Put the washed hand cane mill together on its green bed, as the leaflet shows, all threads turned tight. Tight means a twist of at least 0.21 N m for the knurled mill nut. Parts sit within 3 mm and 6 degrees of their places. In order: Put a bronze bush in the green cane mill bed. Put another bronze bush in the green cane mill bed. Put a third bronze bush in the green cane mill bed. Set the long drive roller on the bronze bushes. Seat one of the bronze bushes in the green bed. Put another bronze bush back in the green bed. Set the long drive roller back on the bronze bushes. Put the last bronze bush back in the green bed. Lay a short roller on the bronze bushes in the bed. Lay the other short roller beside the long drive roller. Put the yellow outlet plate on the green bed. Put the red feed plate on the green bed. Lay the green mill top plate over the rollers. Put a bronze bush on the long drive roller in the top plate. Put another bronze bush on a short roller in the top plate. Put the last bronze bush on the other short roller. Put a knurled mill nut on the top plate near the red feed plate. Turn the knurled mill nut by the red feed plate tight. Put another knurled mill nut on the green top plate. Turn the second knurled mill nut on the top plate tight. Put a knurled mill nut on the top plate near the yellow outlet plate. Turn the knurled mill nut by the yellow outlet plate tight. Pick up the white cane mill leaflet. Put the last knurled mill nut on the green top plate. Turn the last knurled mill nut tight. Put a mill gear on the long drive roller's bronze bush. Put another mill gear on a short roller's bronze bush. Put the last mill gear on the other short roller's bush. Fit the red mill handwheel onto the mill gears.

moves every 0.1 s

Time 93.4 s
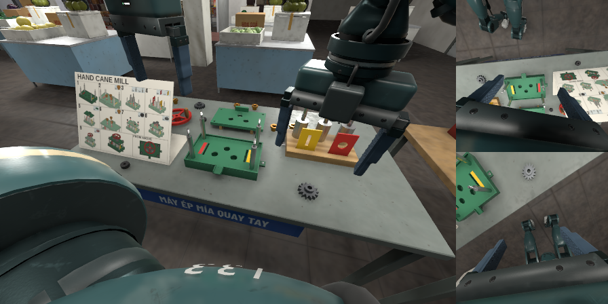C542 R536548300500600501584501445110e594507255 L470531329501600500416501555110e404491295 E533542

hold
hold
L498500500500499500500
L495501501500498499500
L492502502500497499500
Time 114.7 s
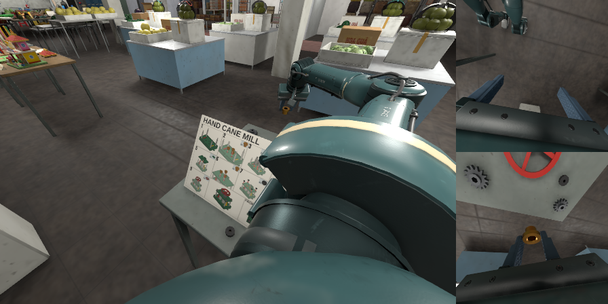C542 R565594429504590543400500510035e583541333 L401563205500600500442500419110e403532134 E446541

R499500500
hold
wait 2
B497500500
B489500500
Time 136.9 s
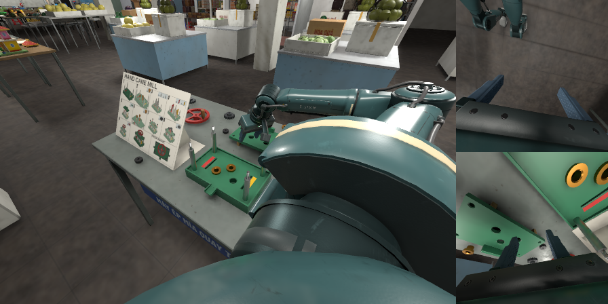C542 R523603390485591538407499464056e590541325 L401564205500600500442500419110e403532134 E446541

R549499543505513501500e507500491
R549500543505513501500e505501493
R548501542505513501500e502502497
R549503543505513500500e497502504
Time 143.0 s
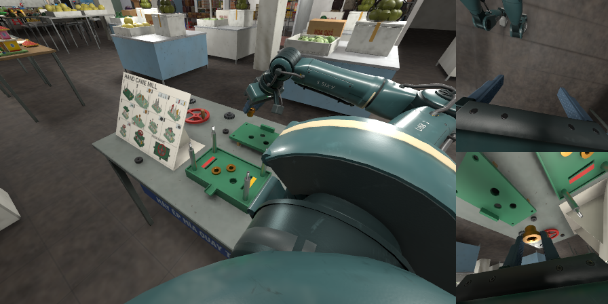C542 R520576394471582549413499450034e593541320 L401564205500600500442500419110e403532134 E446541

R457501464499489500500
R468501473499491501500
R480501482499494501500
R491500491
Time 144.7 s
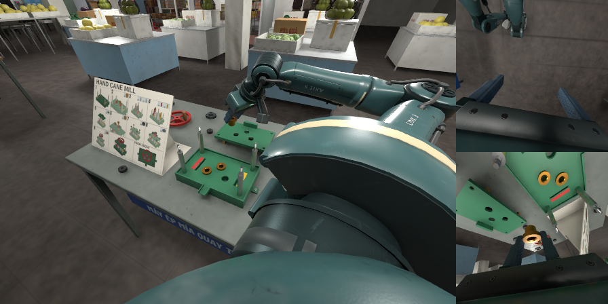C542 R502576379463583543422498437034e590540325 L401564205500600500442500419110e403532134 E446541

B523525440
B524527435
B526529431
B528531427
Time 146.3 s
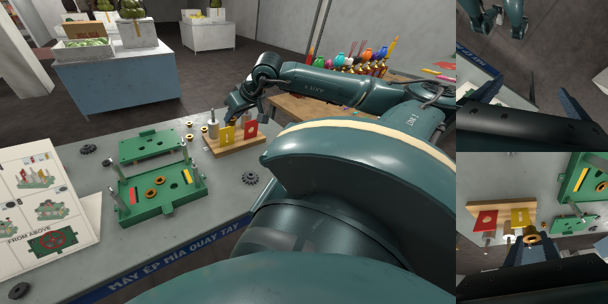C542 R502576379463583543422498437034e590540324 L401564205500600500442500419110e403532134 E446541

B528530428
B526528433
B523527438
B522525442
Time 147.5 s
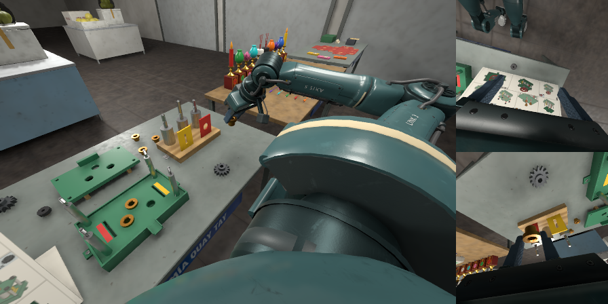C542 R502576379463583543422498437034e590540324 L401564205500600500442500419110e403532134 E446541

hold
hold
hold
hold
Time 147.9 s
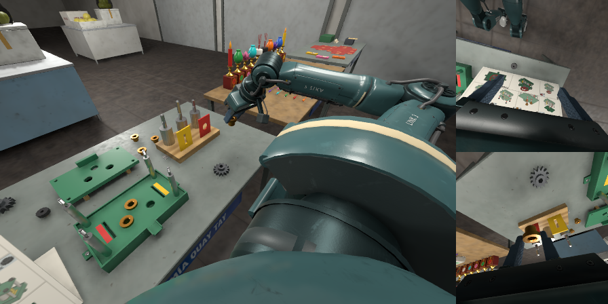C542 R502576379463583543422498437034e590540325 L401564205500600500442500419110e403532134 E446541

hold
E510500
E535500
E568500
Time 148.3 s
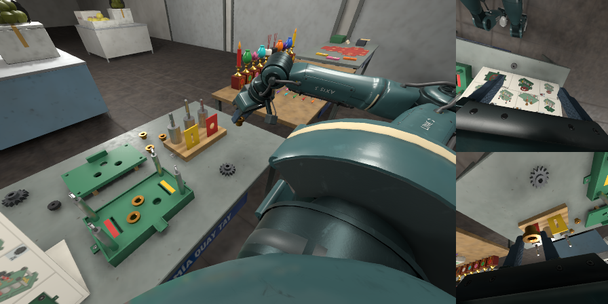C542 R514576378467583545418498443034e597540317 L400564213500600500436500423110e396532142 E450541

E596500
E607500
E596500
E567500
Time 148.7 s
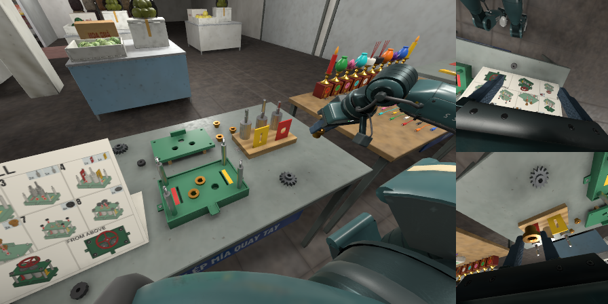C542 R576576359489583555402498482034e626540269 L403564256500600500410500457110e370532192 E475541

hold
hold
hold
hold
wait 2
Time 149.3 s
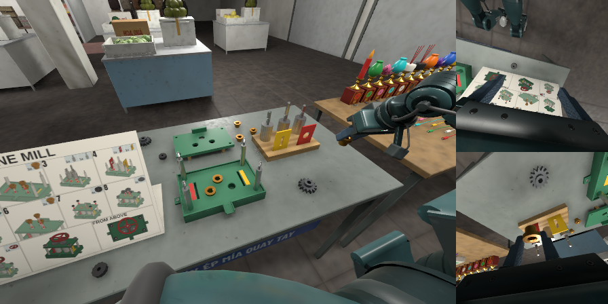C542 R586576352493583556400498490034e629540258 L406564264500600500407500464110e368532203 E479541

R491500499
R479500497
R464500496
R452500495
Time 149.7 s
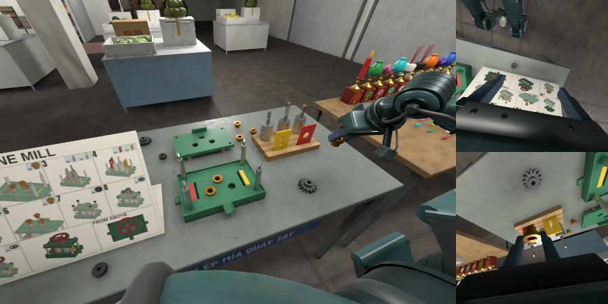C542 R578577351493583556400498491034e629540263 L406564264500600500407500464110e368532203 E479541

R444500494
R441500493
R440499493
R440500493
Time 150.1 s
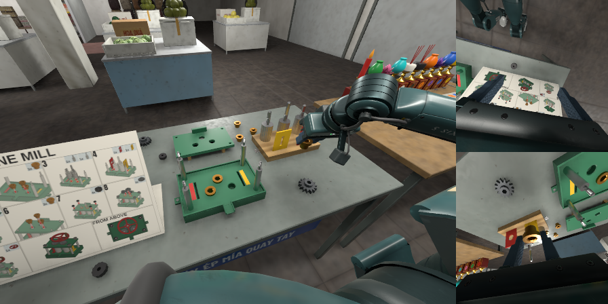C542 R552576348493583556400498490034e623539284 L406564264500600500407500464110e368532203 E479541

R441500493e465498560 Le500500499
R441500493e456496558
R440499494
R441502494
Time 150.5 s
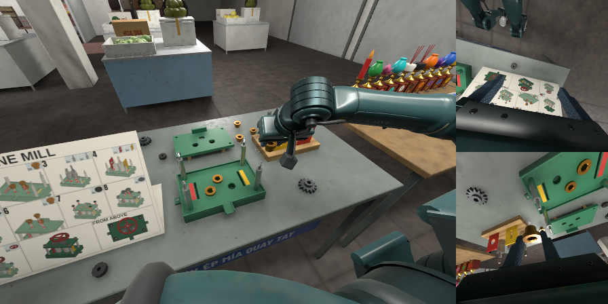C542 R530576346493583556400498491034e604539309 L406564264500600500407500464110e368532203 E479541

R446511494
R454523494
R469539496e467514517
R481552497
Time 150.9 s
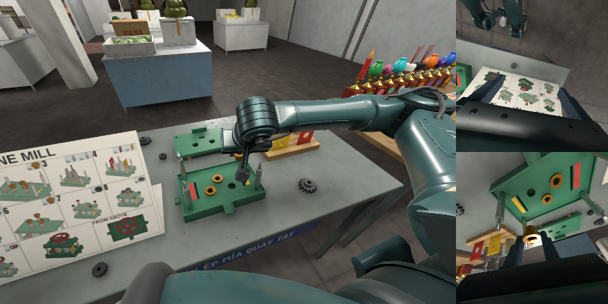C542 R507586343493583556400498491034e585542323 L406563264500600500407500464110e368532203 E479541

R488555498
R489551498
R493538499
R497525499
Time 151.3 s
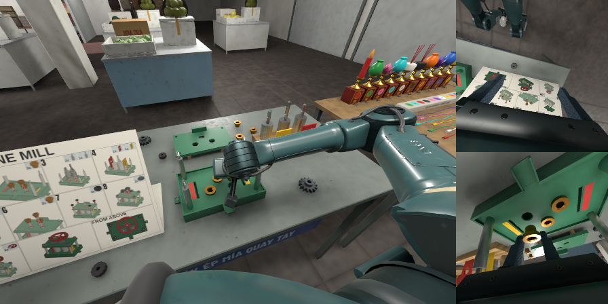C542 R502607343493583556400498491034e579552324 L406563264500600500407500464110e368532203 E479541

R500511499
hold
R500500500
hold
R500500500500500499500
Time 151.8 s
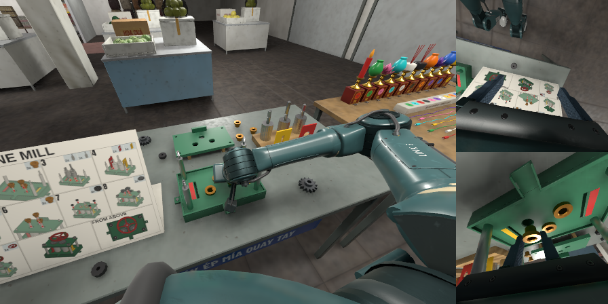C542 R502610343493583556400498490034e579554324 L406563264500600500407500464110e368532203 E479541

R501502500
R502504500501500499500
R502505500501500499500
R501505500
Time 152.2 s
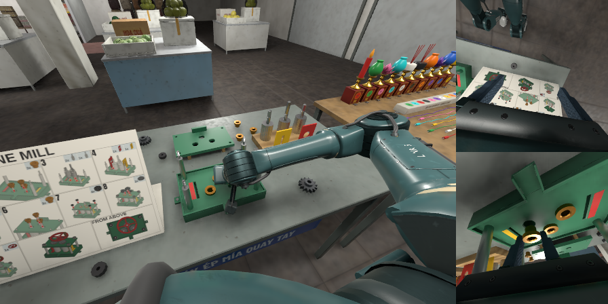C542 R503612343494582557400499490034e579555324 L406563264500600500407500464110e368532203 E479541

R501505500500500499500
R501505500
R501506500
R500506500
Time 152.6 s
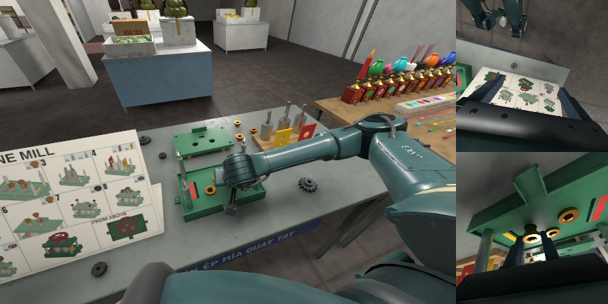C542 R503614343495582557400500490034e579556323 L406563264500600500407500464110e368532203 E479541

R500505500
R500505500e498499500
R500505500
R500505500
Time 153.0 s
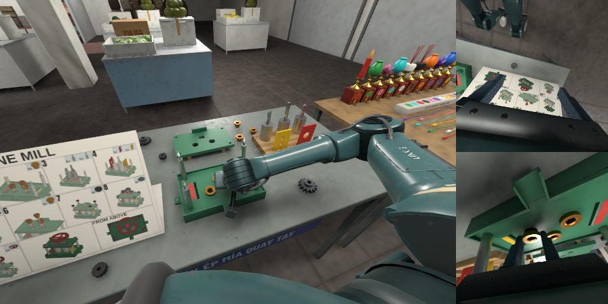C542 R503617343495582557400500490034e578557323 L406564264500600500407500464110e368532203 E479541

R500506500
R500505500500500500512
hold
R500500500500500500500
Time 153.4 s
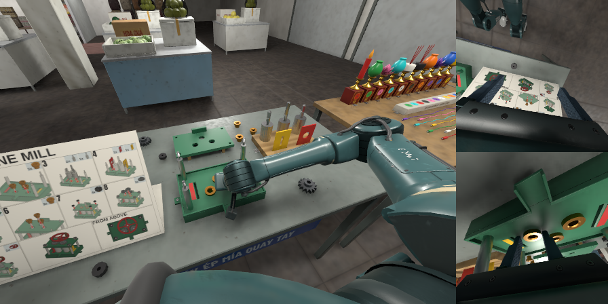C542 R503618343495582557400501491041e578557323 L406564264500600500407500464110e368532203 E479541

hold
hold
hold
hold
hold
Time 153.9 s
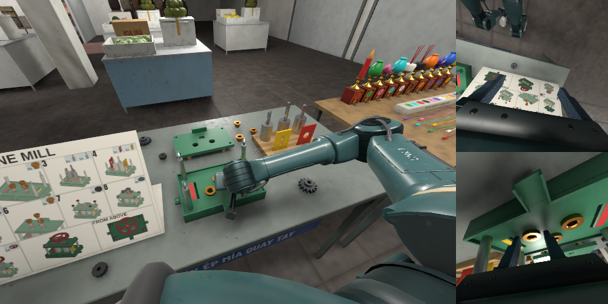C542 R503618343495582557400500490046e578557323 L406564264500600500407500464110e368532203 E479541

R500499500
R500491500
R500479500499500500497
R501465501497498499500
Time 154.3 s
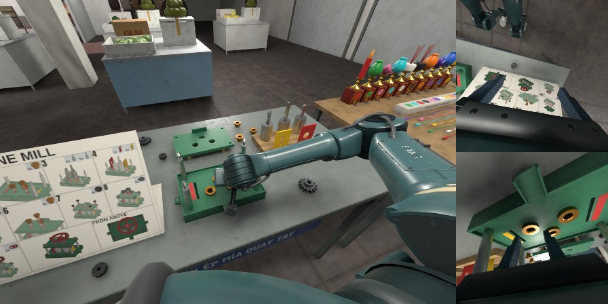C542 R503612343495583556400500490043e579556323 L406564264500600500407500464110e368532203 E479541

R501452501494496499496
R501445500491495498500e509469501
R502443501489494498497e507466500
R502443501488493498500
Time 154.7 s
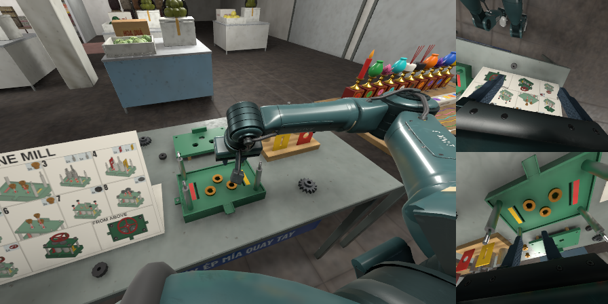C542 R504588343493590544402501482039e582543324 L406564264500600500407500464110e368532203 E479541

R505444504487493498500
R514458516487492497500
R524477529487492497500
R530498536488493497500
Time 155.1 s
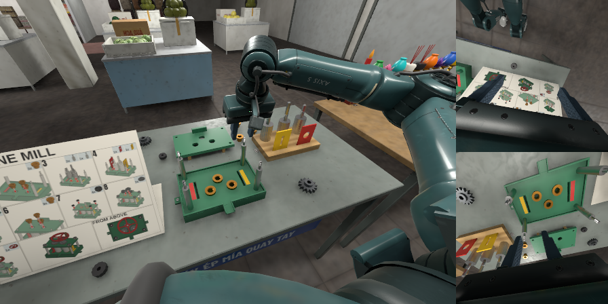C542 R511573352492597525404500471039e586535322 L406563264500600500407500464110e368532203 E479541

R529511535490494497500
R522515526492495497500
R514513517495497498500
R507507508
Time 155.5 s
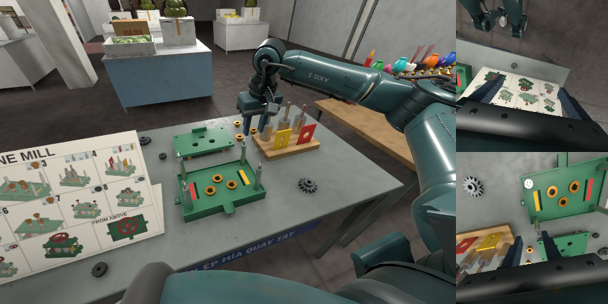C542 R520578362494599514406500465039e588538321 L406563264500600500407500464110e368532203 E479541

hold
hold
hold
hold
R500500500500499500500 B503496499
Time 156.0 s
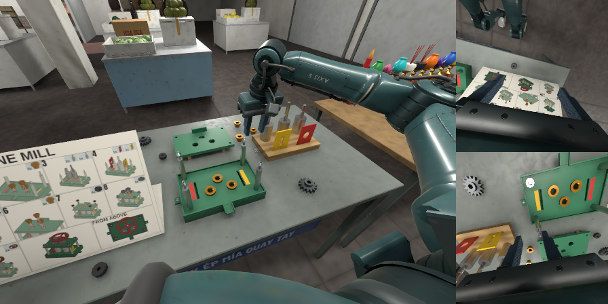C542 R520579362495599514406500465039e589538321 L406563264500600500407500464110e368532203 E479541

B508490498
B514482497
B519475496
B523471495
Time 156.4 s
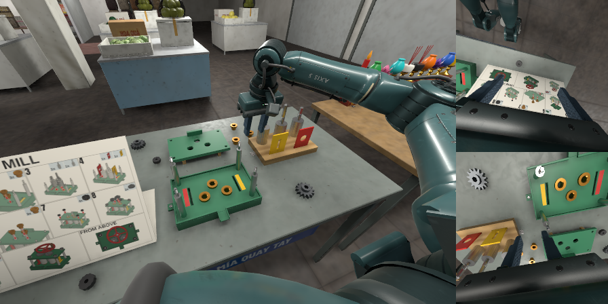C542 R520578362495599514407500464039e590538322 L406564264500600500407500464110e369532205 E479541

B525468495
B526467495
B525468495
B524470495
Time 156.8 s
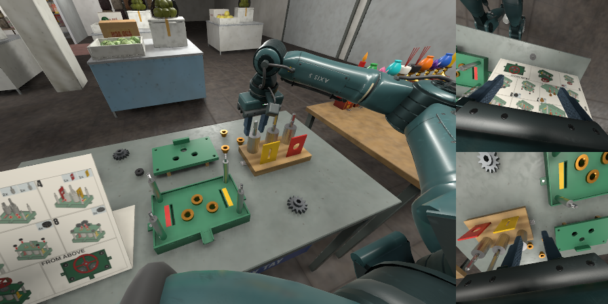C542 R520579362494599514407500464039e589538321 L406563264500600500407500464110e368532203 E479541

B520475495
B515481496
B510487498
hold
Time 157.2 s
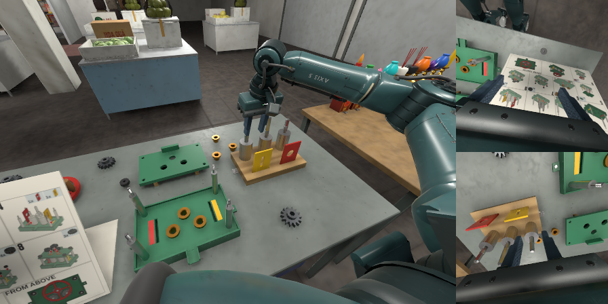C542 R520579362494599514407500464039e588538320 L406563264500600500407500464110e368532203 E479541

hold
hold
hold
hold
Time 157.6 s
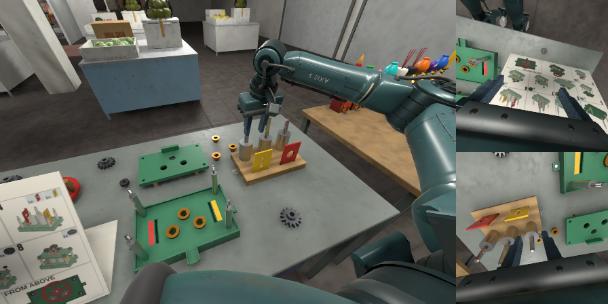C542 R520578362494599514407500464039e589538321 L406563264500600500407500464110e368532203 E479541

hold
hold
R505497506
R511493515
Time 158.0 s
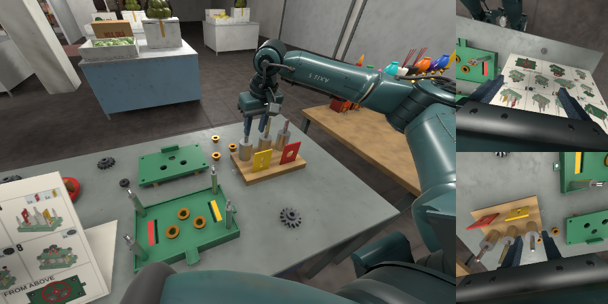C542 R521578363495599514407500464039e589538321 L406563264500600500407500464110e368532203 E479541

R519487526
R524483533
R527481537
R526481536
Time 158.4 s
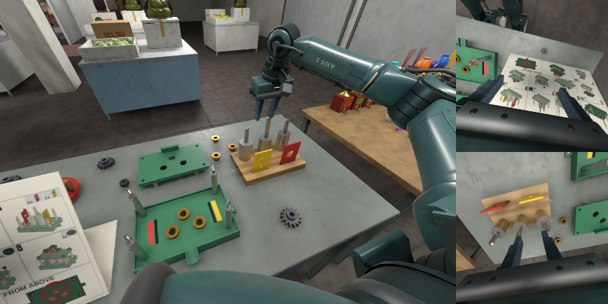C542 R530571376494599514407499464039e588536321 L406563264500600500407500464110e368532203 E479541

R520486527
R512491517
R506496509
hold
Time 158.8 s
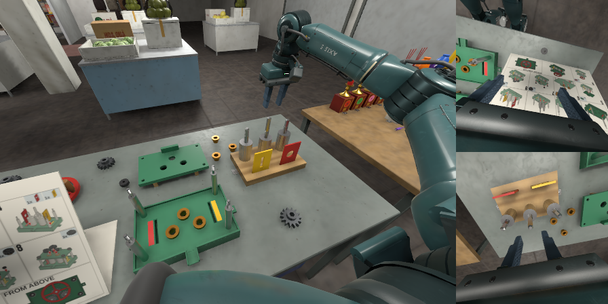C542 R537567384494599514407500464039e586534322 L406563264500600500407500464110e368532203 E479541

hold
hold
hold
hold
R500500499
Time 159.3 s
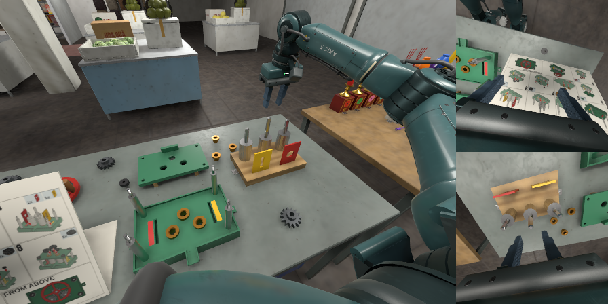C542 R537567385495599514407500464039e586534322 L406563264500600500407500464110e368532203 E479541

hold
hold
hold
R500509500
R500519501
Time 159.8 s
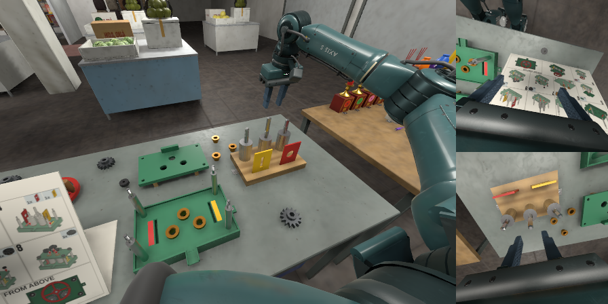C542 R537568384495599514407500464039e586534322 L406563264500600500407500464110e368532203 E479541

R501525502
R501527502
R501525501
R500520501
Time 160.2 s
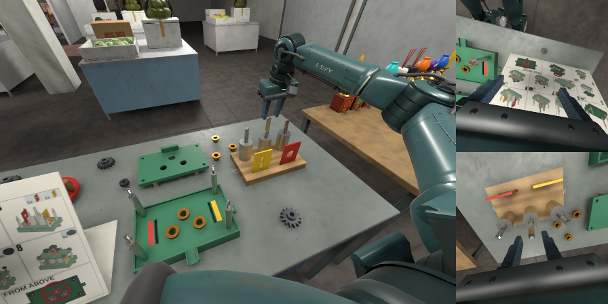C542 R537579385495599514407500464039e587539321 L406563264500600500407500464110e368532203 E479541

R499518502
R499518502
R499516502
R499513501
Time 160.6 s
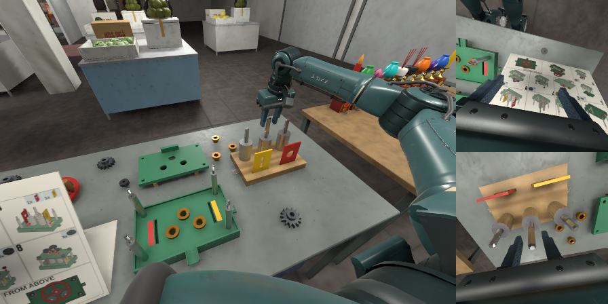C542 R537586386495599514407500464039e587541321 L406563264500600500407500464110e368532203 E479541

R500508500
R500503500
hold
R500500500500500500461
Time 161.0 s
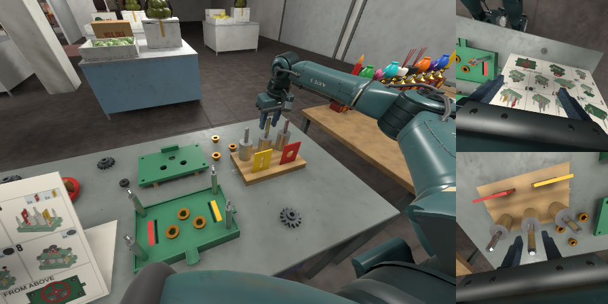C542 R537589386495599514407500464039e587542321 L406563264500600500407500464110e368532203 E479541

hold
hold
hold
hold
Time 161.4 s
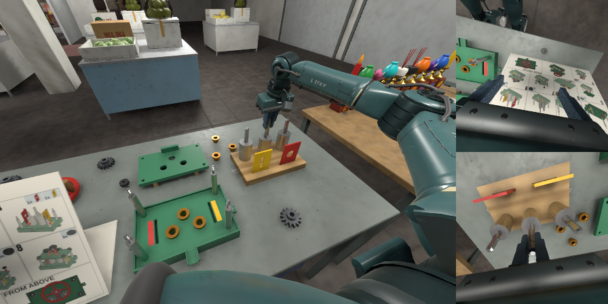C542 R537589386495599514407500464013e588542321 L406563264500600500407500464110e368532203 E479541

hold
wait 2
R499489500
R499475500
R499453501
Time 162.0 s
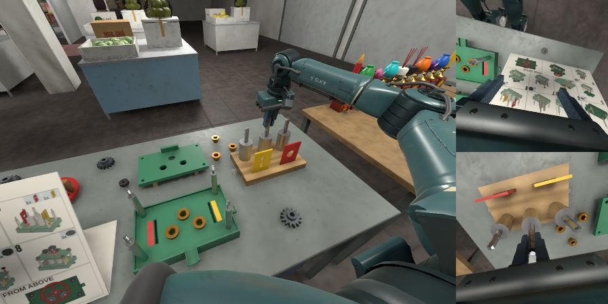C542 R537586386495599513407500464013e587541321 L406563263500600500407500464110e368532203 E479541

R498434500
R488430504
R476434508e468468509
R468439510e460467508
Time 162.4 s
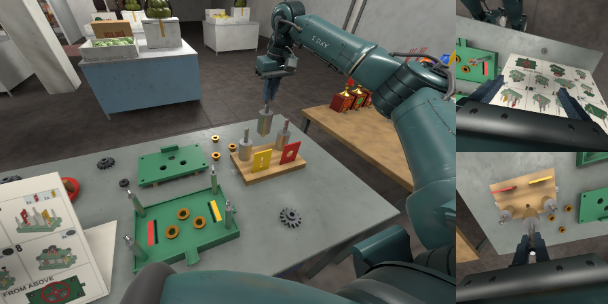C542 R532560388495599513407500464013e578529324 L406563263500600500407500464110e368532203 E479541

R465442507e455468506
R459448496e456471502
R454458483e464477499
R453473470e481483496
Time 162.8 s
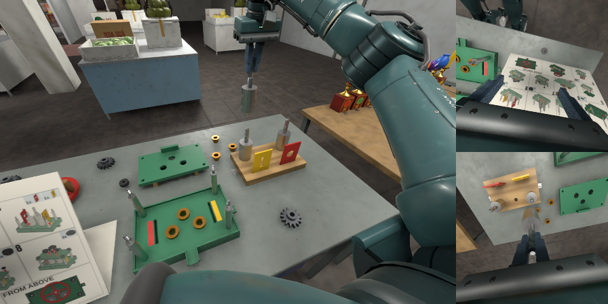C542 R515540386495599513407500464013e560518326 L406563263500600500407500464110e368532203 E479541

R453484460501500500500e493482494
R455493454e495485495
R456496452e492486495
R456500451e489486495
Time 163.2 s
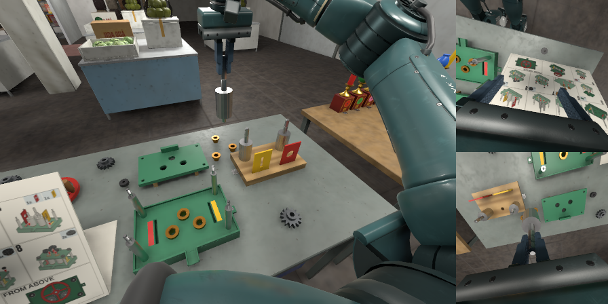C542 R497537371495599514407500464013e556512324 L406563264500600500407500464110e368532203 E479541

R459504451e487490496
R463512450e487497499
R469520450e490502501
R477530450e493507503
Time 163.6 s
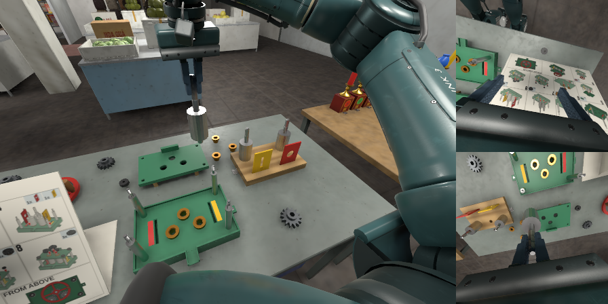C542 R478543347494599514407500464013e552510324 L406563264500600500407500464110e368532203 E479541

R483536452e494510504
R486539455499501499500e492511504
R487540454e488512504
R487538456e485511503
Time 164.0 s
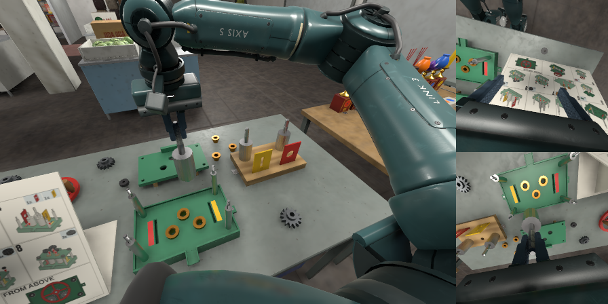C542 R471561327495599514406500465013e548515326 L406563264500600500407500464110e368532203 E479541

R488536460e483510502
R493528473e487508501
R497519487e493507501
R500507497e497505501
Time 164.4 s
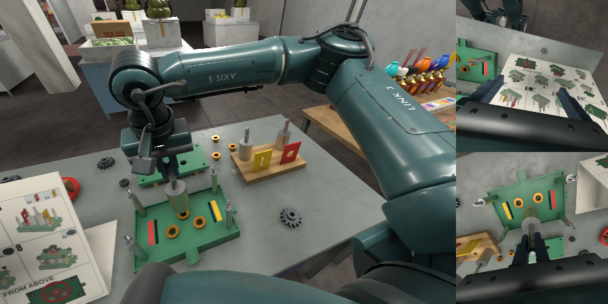C542 R467575315495599514406500465013e542520326 L406563264500600500407500464110e368532203 E479541

R500500499e499500500
R500496500e500497499
Re500497499
hold
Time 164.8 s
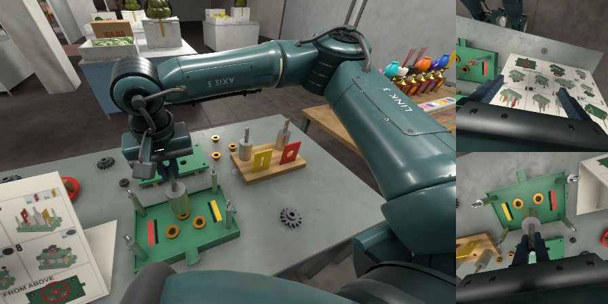C542 R467576315495599513406500465013e542520327 L406563263500600500407500464110e368532203 E479541

hold
hold
R500498500
R500501500
R500502500
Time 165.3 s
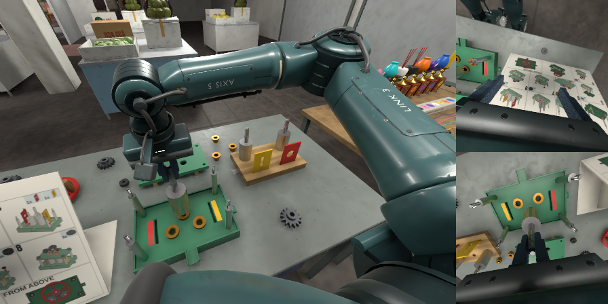C542 R467578315495599514406500465013e542521327 L406563264500600500407500464110e368532203 E479541

R500502500
R500502500
R500502499
R500502499
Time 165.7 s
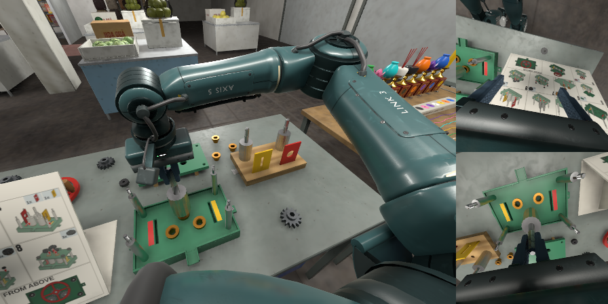C542 R467580315495599513406500465013e542522327 L406563264500600500407500464110e368532203 E479541

R500502499
R500502499
R501501499
R501501499
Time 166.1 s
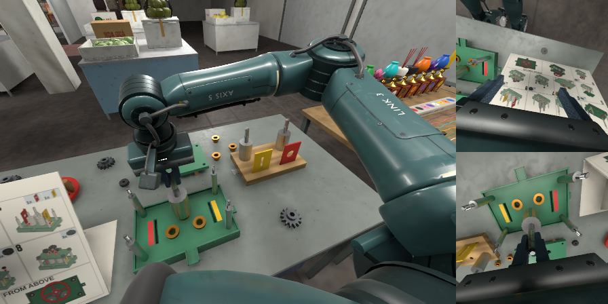C542 R467583315495599514406500465013e542523327 L406563264500600500407500464110e368532203 E479541

R500502499
R500502499
R500502500
R500502500
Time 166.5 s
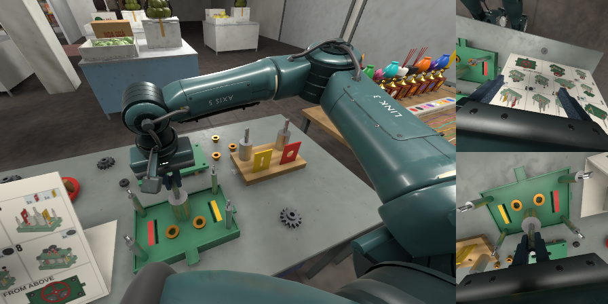C542 R467585315495599513406500465013e542524327 L406563264500600500407500464110e368532203 E479541

R500505500500500501515
hold
R500500500500500499500
R500499500
